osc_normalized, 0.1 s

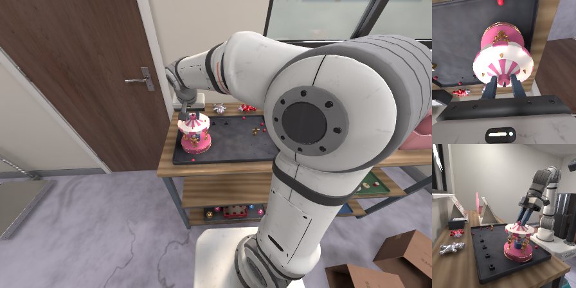R 521 226 169, 42 -1 -91, 2 100 0, 30. Base. Camera 5 147 518, 71 -3 -71, -4 -100 0

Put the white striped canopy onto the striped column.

[0.000, 0.000, 0.000, 0.000, 0.000, 0.000, 0.34, 0.000, 0.000, 0.000]
